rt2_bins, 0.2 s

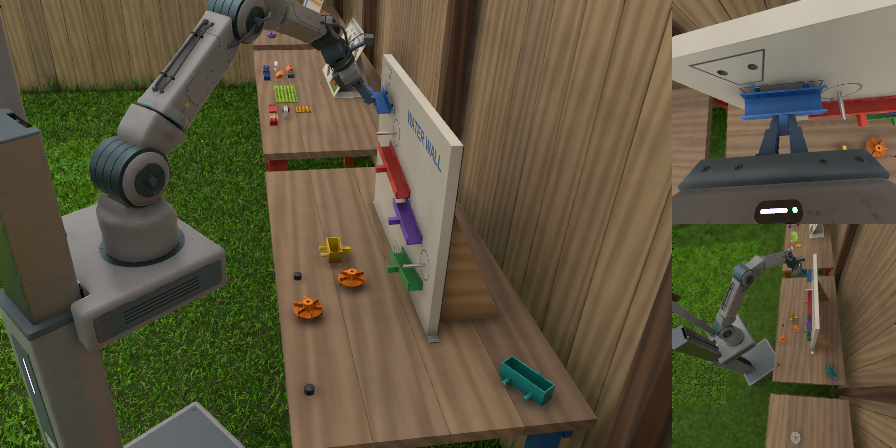R 802 72 406, 52 -25 -81, -60 -79 -14, 13. Base. Camera -401 -986 967, 61 60 -52, 71 -71 2

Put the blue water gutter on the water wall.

0 133 124 128 128 128 128 255 128 128 128
